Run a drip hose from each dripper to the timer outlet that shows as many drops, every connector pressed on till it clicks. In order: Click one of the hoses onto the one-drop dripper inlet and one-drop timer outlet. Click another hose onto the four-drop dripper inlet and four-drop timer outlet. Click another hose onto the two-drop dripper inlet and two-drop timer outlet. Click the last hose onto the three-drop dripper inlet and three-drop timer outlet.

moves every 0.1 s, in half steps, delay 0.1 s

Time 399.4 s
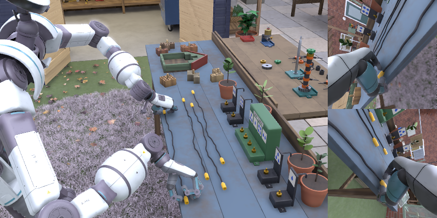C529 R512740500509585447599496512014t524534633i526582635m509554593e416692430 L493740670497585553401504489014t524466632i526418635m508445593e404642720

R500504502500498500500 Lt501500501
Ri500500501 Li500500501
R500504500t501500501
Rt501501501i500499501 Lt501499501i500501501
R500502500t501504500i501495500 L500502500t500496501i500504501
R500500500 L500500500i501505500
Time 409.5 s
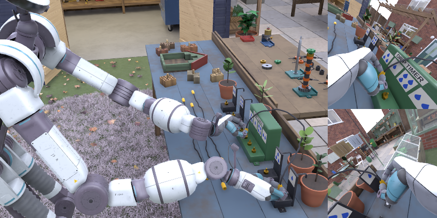C529 R597725496584544533536500407002t526541633i529571635m509556579e430714486 L587725591589544487485501401002t526459634i527430636m508445579e445692638

R502522500 L500524500t502478489i504520488
R502528498t501519491m500500499 L502530500
R500532500502500502500 L502532498
R500528500 L502530500
R500532500 L502534500
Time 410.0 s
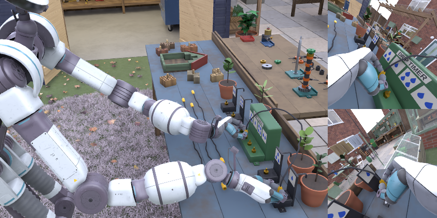C529 R598727496584543533536500407002t527542633i527571635m509556579e430714487 L587727591589543487485502401001t527458634i528429635m508445579e444692636

R500534500
L502532500
hold
R502530500
R502528500t499514493i503486492 L504528500t498484492i502516491
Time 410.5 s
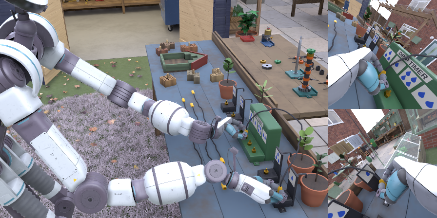C529 R598727496584543533537500407002t529542633i527571635m509556578e430714488 L587727591589543487485502401001t529458634i528429636m508445579e444693636

R502518500t499505498i501495498e497502494 L502518500t499494498i501506498e501500506
R500506500t500499500i499500500 L502502502t499500500i497500500e501496510
R502500502i499501500 L504494500t498500499i493498500e501494506
R502496500i500501500 L504496500t499501500
Rt500499500i500501500 Lt500501500i499499500
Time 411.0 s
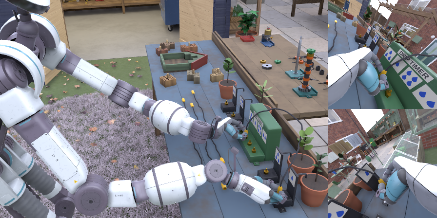C529 R597728496584544533536501407004t529540633i527573635m509556578e429715486 L586728591589544487485501401003t528460634i528428636m508445579e444693638

Rt500497500i500503500 L502498500t501503500i500497500
Rt499493500i499509499m500499504 Lt500507500i499491500m500501504
Rt497491501i499509500m500498508 Lt497510501i498490500m500501508
Rt497495500m500498509 Lt496506499m500502509
Rt497500500m500500509 Lt497501499m500500508
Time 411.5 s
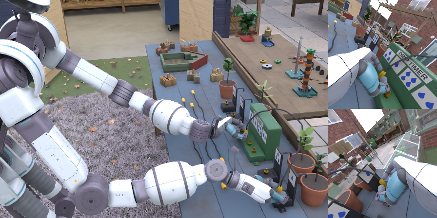C529 R598727496584544533536501407016t526532633i526582635m509554586e430714486 L587727591589544487485502401017t526469634i526418636m508446586e444692638

L498506500t498497499m500500506
R498506502m500501504 Lm500499504
Li499500499
hold
Rm500500501
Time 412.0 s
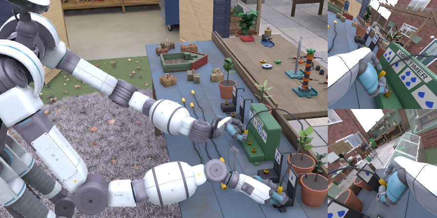C529 R597728496584544533536501407015t525534633i526582635m509555592e429715486 L587727591589544487485502401014t524466633i526418635m508446592e444692638

hold
R490500497 L488504503
R475496491 L469500507
R457492489498500502500 L449494523e454536535
R442486496496498504500 L439486544i500499501e442540554
R441484502489494507500 L438484556504504502500e446522573
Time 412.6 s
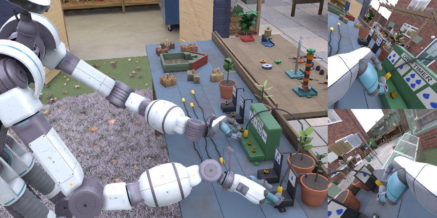C529 R589726494583545533537500407015t525534633i526582635m509555593e422718482 L577726595589545487485501401014t524466633i526418635m508446592e436698645

R453484507481488510500 L445482562511508509500e458498588
R464484512474484513500 L455484562518514516500e468482591
R468490517474482517500 L461490562522516520500i500501500e472474590
R468488519474482517500 L465486563524518523500e477466586
R468486519474484517500 L465484563524518523500e477462582
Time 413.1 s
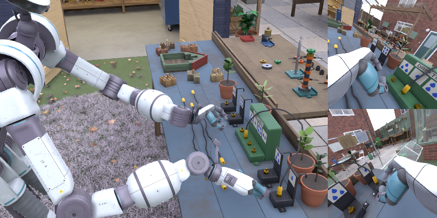C529 R578722498572562531549485414015t525534633i526582635m509555593e417716468 L564722612579559485472514405014t524466633i526418636m508446592e427693669

R468486521474484517500 L465486563524518523500e478458578
R469486523474482517500 L469484563524518523500e480454576
R471486525474482517500 L471484563524518523500e480452572
R471488525474484517500 L471488561523518525500e479450568
R471484525474484517500 L473486561524518523500e479448562
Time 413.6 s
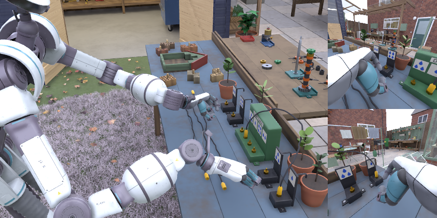C529 R568719504557579523564474428015t525534633i526582635m509555593e419710458 L555719629563577489452527416014t524466633i526418636m508446592e421681689

R471486527476482518500 L473486563524518523500e479448560
R473488527474482517500 L471486563524518523500e478448556
R473486527474484517500 L473486563523518525500e478448552
R473486529474484515500 L475486562524518523500e479446548
R472490531474484517500 L473490561522518522500e479450544
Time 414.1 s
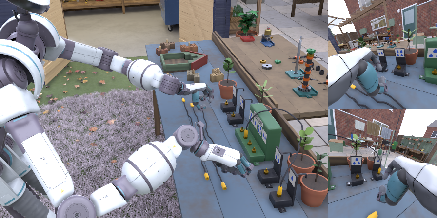C529 R560716511542590510578469446015t525534633i526582635m509555593e425704453 L547716647544590500433533433014t524466633i526418636m508446592e416667703

R474488531476484518500 L475488562522516522500e480450540
R474488531476484518500 L473490563523516525500
R473490529474484517500 L475490562524518523500
R472492531474484517500e530478499 L475492562524518523500
R472492531474484517500 L473492563524518523500
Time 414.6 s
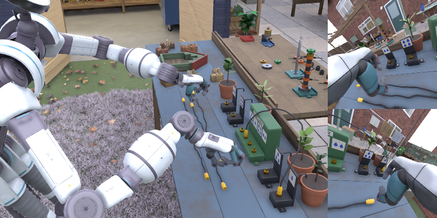C529 R551713518528596492590471466015t525534633i526582635m509555593e432699453 L539714664526595515417530453014t524466633i526418636m508446592e410655713

R472494531474484517500 L473492563524518523500
R472498533476484518500 L473496561524516523500e481462524
R472500533474484517500 L473500561524516523500e482464520
R472504533474484515500 L473500561522516522500e480468518
R472506533474484515500 L473502561522518522500
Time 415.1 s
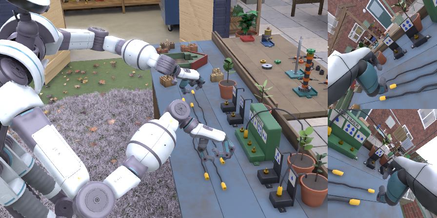C529 R543713526517594471597479487015t525534633i526582635m509555593e440695456 L531712682510594534406520473014t524466633i526418636m508446592e404646719

R470516531474484517500 L473510561524518523500
R475520529474486517500 L473512561524516523500
R479528524474486517500 L473520561522514520500
R486536521476484518500 L473534561516512516500
R490544515483488512500 L476552552511508509500e481498508
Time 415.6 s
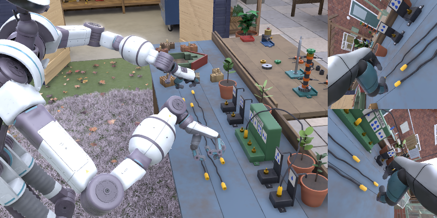C529 R537719532508587451600493505015t525534633i526582635m509555593e445693462 L523717700499586551401505490014t524466633i526418636m508446592e398642722

R493558507491494507500e497508506 L484564533e492508501
R496560502e490512501 L495564513
R500546498500500500500 L500550502
R500528500 L500530498500500500500
R500512500 L498514500
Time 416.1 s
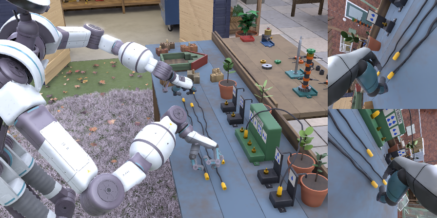C529 R536731533507585447600497508015t525534633i526582635m509555593e443696463 L521731704499585553400504492014t524466633i526418636m508446592e398645722

hold
L500500500
R500500500
hold
hold
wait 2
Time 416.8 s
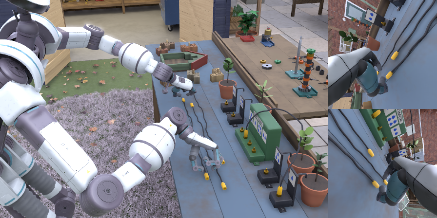C529 R536732533507585447600496508015t525534633i526582635m509555593e443696463 L521732704499585553400504492014t524466633i526418636m508446592e398645722

hold
R500498500 L502498500
L502496500
R502498500
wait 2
R498512502 L498514498
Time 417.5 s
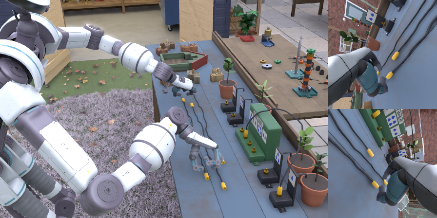C529 R536731533507585447600496508015t525534633i526582635m509555593e443696463 L521731704499585553400504492014t524466633i526418636m508446592e398645722

R496526502500498500500 L496528498
R496534502 L496536496
R498532502500498500500 L498534498500502500500
R498528502 L500530498
R500520502 L500522500
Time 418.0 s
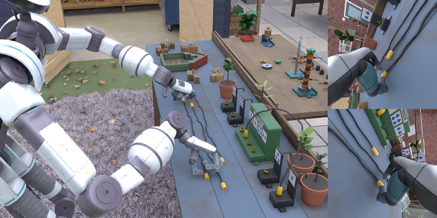C529 R535738534508585447600497509015t525534633i526582635m509555593e441698464 L521739704499585553400504492014t524466633i526418636m508446592e399649720

R500510500 L498512500
R500504500
hold
hold
R500502500t500501501i500498500 L500502500t500499500i500502500
R500500500t500504500i501495500 Lt500496500i501505500
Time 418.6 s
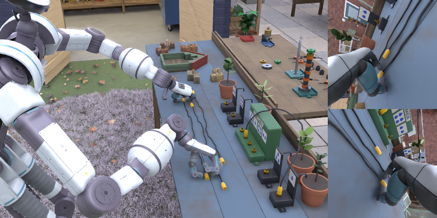C529 R535740534508585447600497509014t524534633i526582635m509555593e441698464 L521740703499585553400504493014t524466633i526418635m508446592e399650720

L500500500
Rt500504500i500495500 Lt500496500i501505500
Ri500495500 Li500505500
Ri500495500 Li500505500
Rt500502500i501495500 L500502502t500498500i500505500
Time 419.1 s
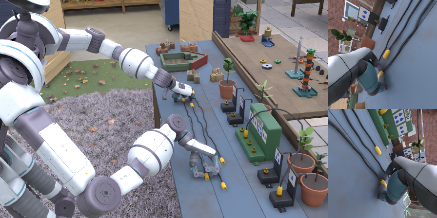C529 R535740534508585447600497509005t524539633i527575635m509555593e441698464 L521740703499585553400504493005t524461633i527425635m508446592e399649720

Rt500503500i501495500 Lt500497500i501505500
Rt500504500i500500501 Lt500496500i500499500
Rt500503498i500497498m500500499 Lt501497498i501504498m500500499
Rt501508496i501492496m500499496 Lt501493496i501508495m500500496
Rt502511494i503488493 Lt501489494i502513493
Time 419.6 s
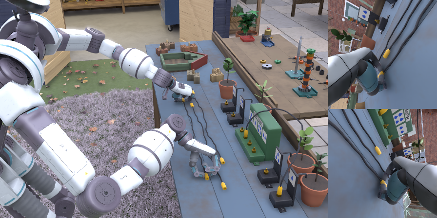C529 R535740534508585447600497509002t524541633i527572635m509554592e441699464 L521740703499585553400504493002t524459633i527428635m509445591e399650720

Rt501507497i501492496m500500496 Lt501491496i502510495m500500496
Rt501508496i501491495m500500496 Lt501490496i502511495m500500496
Rt501509496i501490495m500500496 Lt501493497i501507497m500500496
Rt501506497i501494497m500500496 Li501508496m500500496
R500498500t501504498i501496498m500500496 L500498500t502490496i502510495m500500496
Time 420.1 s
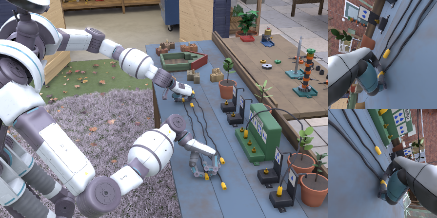C529 R535740534508585447600497509002t524541633i527572635m509554585e441698464 L521740703499585553400504493002t524459633i527428635m509445584e399649720

R500482502502500498500m500500496e507492495 L500482496t501489495i502511494m500500496
R500460504504502496500m500500496e511488495 L501460490496498498500t501491496i502509495m500500496
R499440506513508493500t500505498i501494498m500501497e505492494 L502438486489492491500t501495497i501506497m500499497
R497432506521514488500e497498494 L500428484482486484500t501496498i501504498
R497428506526516485500 L500422484476482479500
